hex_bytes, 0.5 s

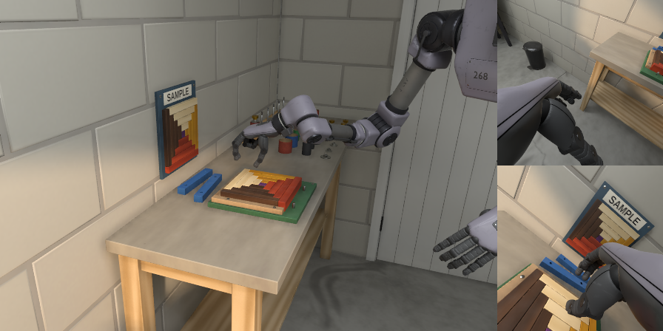R 5 425 1160, -26 96 8, -92 -27 28, 46, tips 15 17 125, 23 77 125, 5 77 125, -11 40 66, -27 38 59. L 466 457 772, -13 75 65, 82 -28 49, 96, tips 15 12 123, 26 -105 124, 5 -106 125, -16 -106 122, -40 -102 103. Base. Camera 1387, 1 36 93, 100 -2 0

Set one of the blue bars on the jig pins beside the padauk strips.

80ECAFB2CAF6821797860800800800800800800800800800800800800800800800800800800800800800000800800800800800800800800800800800800800800800800800800
